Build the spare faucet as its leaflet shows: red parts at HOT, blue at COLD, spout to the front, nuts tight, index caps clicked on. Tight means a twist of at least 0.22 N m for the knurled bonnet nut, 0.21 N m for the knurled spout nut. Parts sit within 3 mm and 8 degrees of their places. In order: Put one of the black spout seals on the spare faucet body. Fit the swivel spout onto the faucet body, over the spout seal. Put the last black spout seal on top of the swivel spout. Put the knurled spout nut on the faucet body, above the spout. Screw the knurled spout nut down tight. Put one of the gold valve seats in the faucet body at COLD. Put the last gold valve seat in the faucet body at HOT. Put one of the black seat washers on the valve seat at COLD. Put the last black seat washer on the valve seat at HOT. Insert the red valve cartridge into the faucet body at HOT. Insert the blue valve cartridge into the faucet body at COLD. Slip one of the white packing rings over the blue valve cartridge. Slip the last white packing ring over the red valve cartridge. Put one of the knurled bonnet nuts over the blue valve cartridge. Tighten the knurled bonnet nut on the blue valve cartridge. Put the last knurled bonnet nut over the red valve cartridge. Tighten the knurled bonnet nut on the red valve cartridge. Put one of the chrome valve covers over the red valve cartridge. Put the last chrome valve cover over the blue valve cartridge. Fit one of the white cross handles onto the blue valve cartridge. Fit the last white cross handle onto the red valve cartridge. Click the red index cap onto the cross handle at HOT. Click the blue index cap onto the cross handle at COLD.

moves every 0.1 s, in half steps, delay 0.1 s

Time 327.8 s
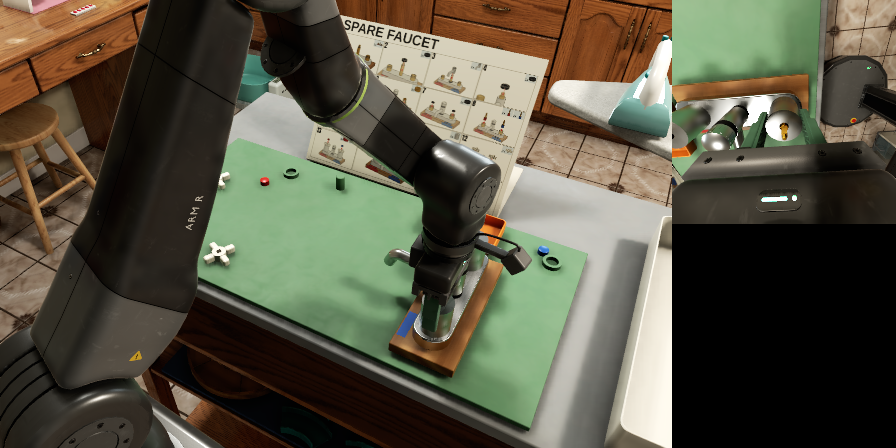C541 R534658382500600500451500413045e482525360

R498498500500500500511
hold
hold
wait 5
R496472497
R494446499
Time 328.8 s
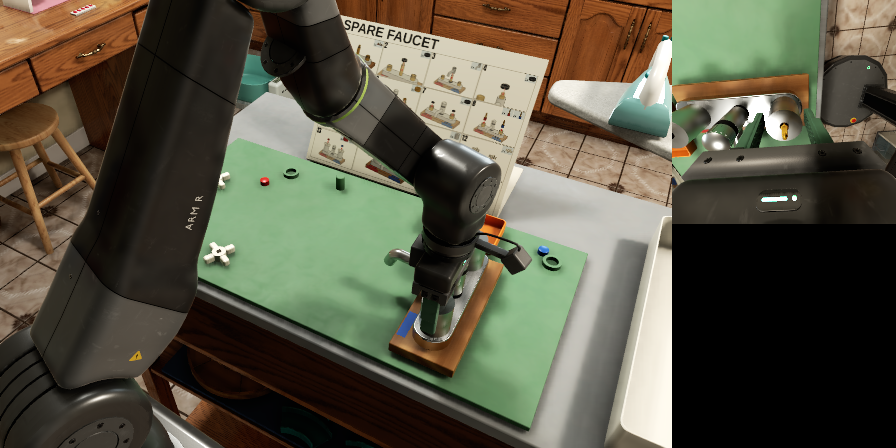C541 R534658382500600500451500413056e482525360

R481434507
R463440519
R437466531500504500500
R415496542500508500514
R406512549500512500500
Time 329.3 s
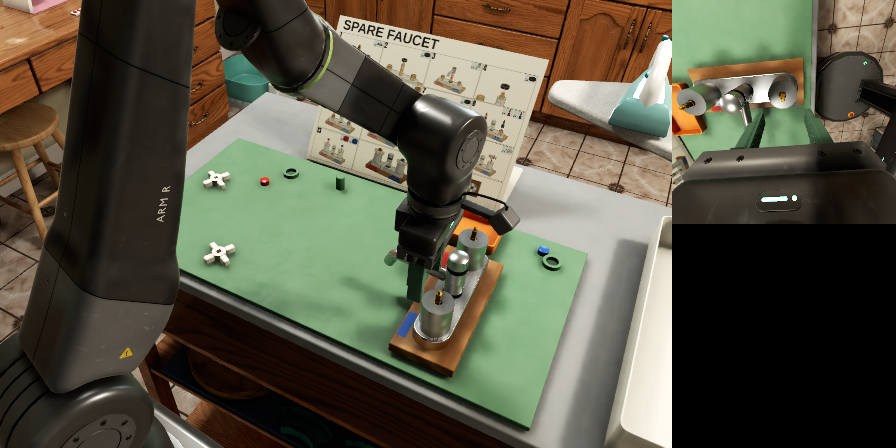C541 R526645386500600500450500413056e471518355

R406516549500514500500
R406518547500514500500
R409520545502514500500
R408522547502514502500
R408522547502516502500
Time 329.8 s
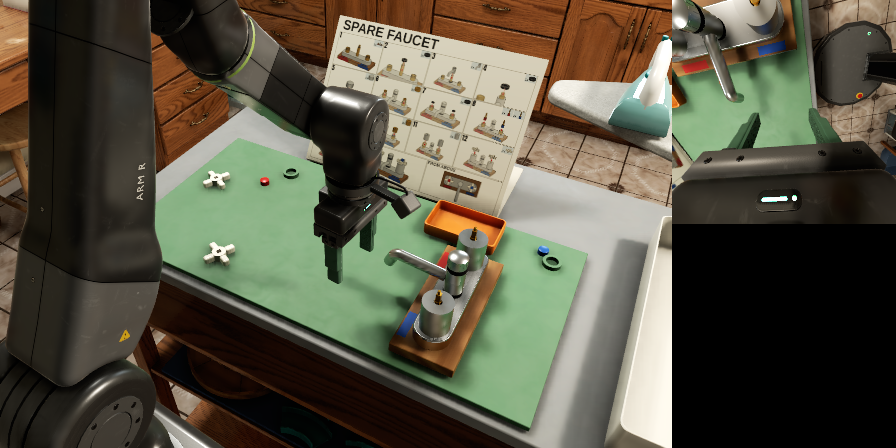C541 R501649399501600499440500420070e459517361

R408524547502516500500
R409526545500514500500
R409526545500514502500
R408526547502514502500
R410528548502514500500
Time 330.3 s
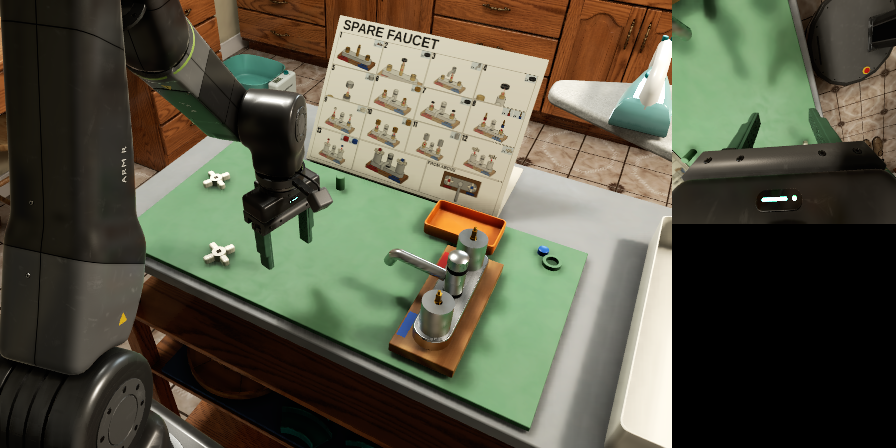C541 R476656412500600499429500429070e449520371

R410530548502514500500
R413532546502514502500
R419532541502514502500
R437532533502510502500
R456528522500506500500
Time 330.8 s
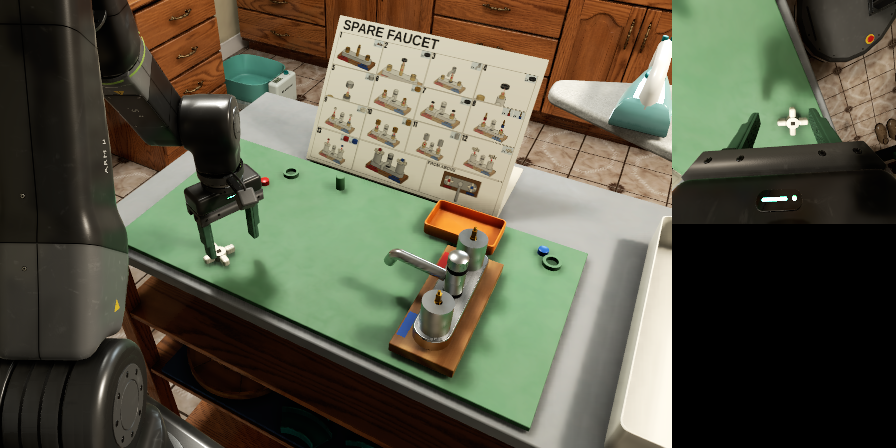C541 R453664425500600500421500439070e436526382

R478518511
R494510501
R503504496502500502500
R503500496
R500498498
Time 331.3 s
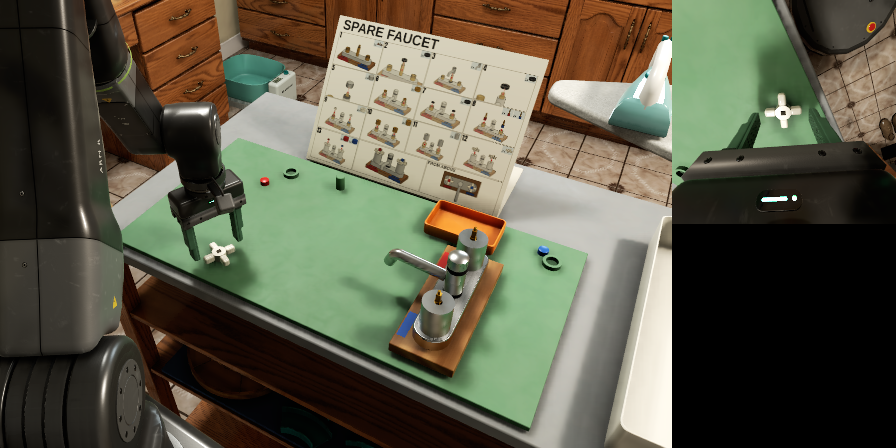C541 R447669428500600500419500441070e433529387

hold
hold
hold
R502498498
R503498496
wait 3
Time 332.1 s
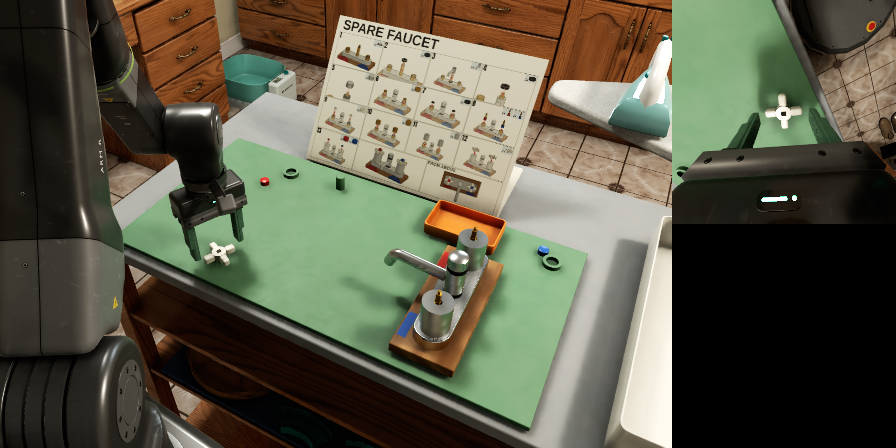C541 R447669428500600500419500441070e433529386

R502506498
R502512498
R500518498
R500518498
R500514498
R500508498
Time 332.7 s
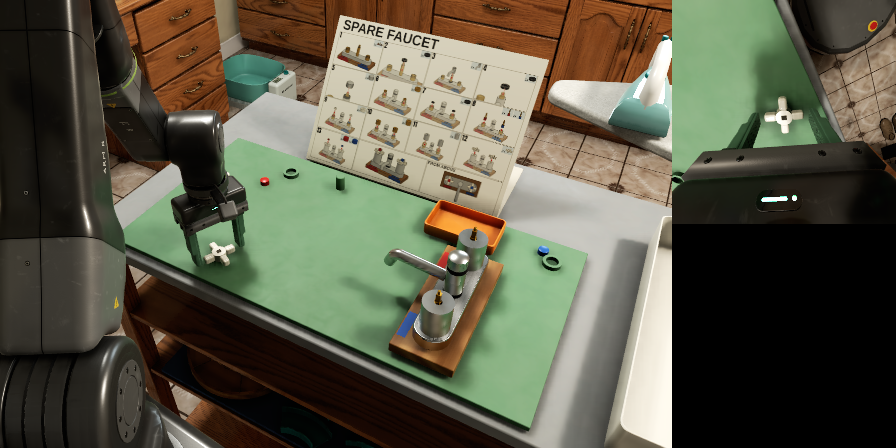C541 R447673428500600500419500441070e433531389

hold
R501500496
R500498498500500500460
R500498498500500500460
R500498498500500500460
hold
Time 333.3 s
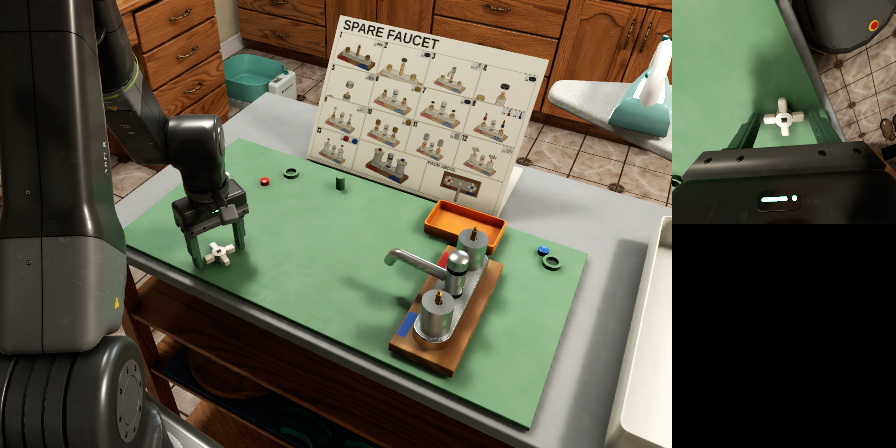C541 R447674428500600500419500441070e433532390

R500498498500500500460
R500500498500500500490
R500500498500500500490
R500498498502500500490
hold
R500500498500500500500
hold
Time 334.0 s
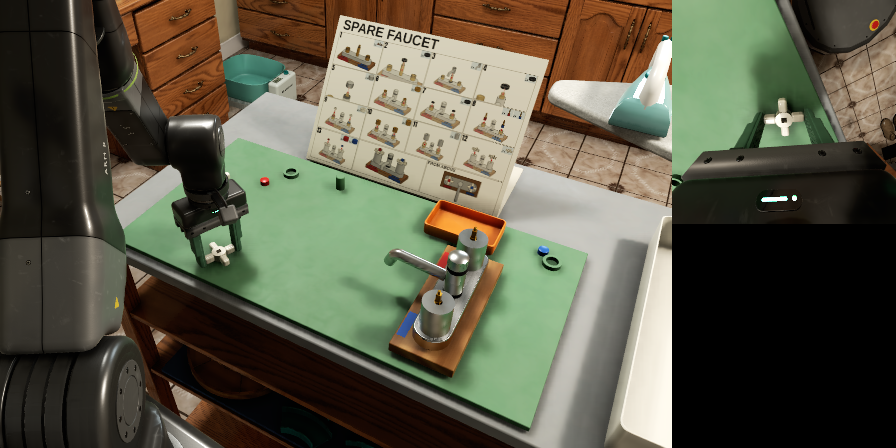C541 R447674428500600500419500441057e433532390

hold
hold
R520484489500496500500
R540468477500492500500
R562458464500490500500
R579454457500488500500
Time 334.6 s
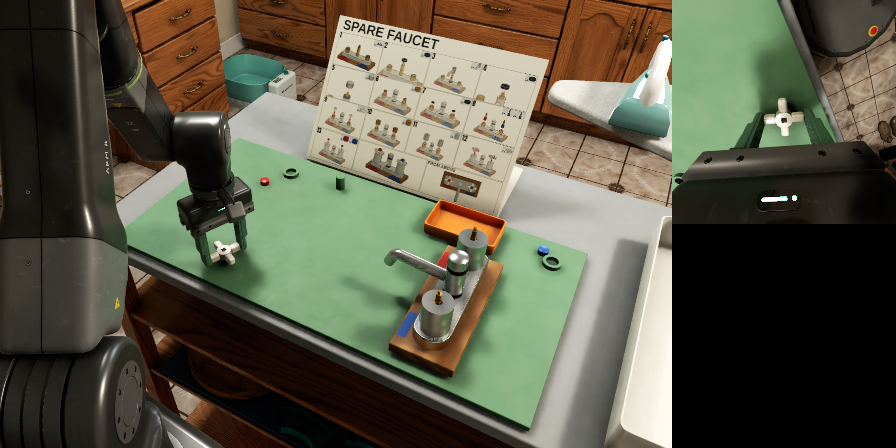C541 R453670425500600500421500438057e438528385

R588456452500488500500
R588458452500488498500
R588462450500486498500
R588462450500486498500
R590464452498488500500
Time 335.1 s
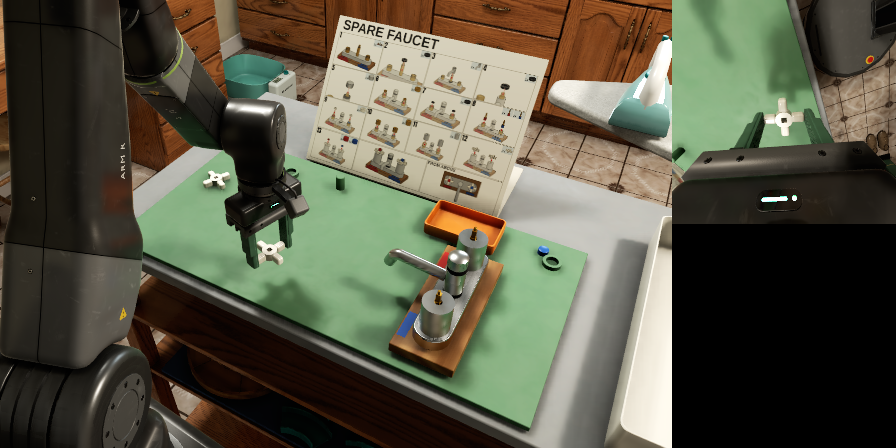C541 R474660414500600500428500430057e448522374

R590464452498488500500
R590466452500488498500
R590464450500488498500
R590466450498486498500
R590468452498486500500
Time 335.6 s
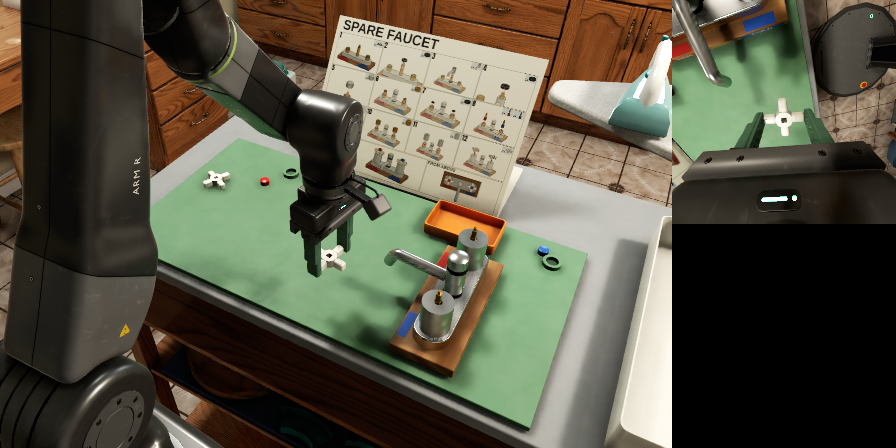C541 R498650401500600501437500422057e458518362

R592470453498488500500
R592472451500488498500
R590474450500488498500
R585478454498488498500
R570488464498490500500
